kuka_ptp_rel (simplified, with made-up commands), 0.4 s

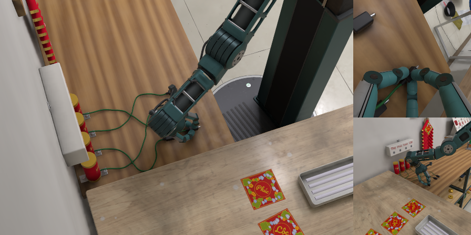R joints -15 40 40 -24 -107 -104, 441 94 25, -58 15 -80, -17 94 30, 8, tips 0 -15 152, 6 3 150, -13 8 152. Torso joints 735. Base. Camera 886 696 1479, -26 -40 -88, -84 54 0

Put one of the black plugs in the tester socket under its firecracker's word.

PTP_REL {A1 0.27, A2 0.89, A3 0.59, A4 -0.35, A5 -1.26, A6 -0.91}
GRIP(0.3)
SET_thumb({thumb_x 0.0, thumb_y 4.4, thumb_z -2.5})
SET_index({index_x 0.2, index_y 0.4, index_z -0.5})
SET_middle({middle_x 4.7, middle_y -4.5, middle_z -3.8})
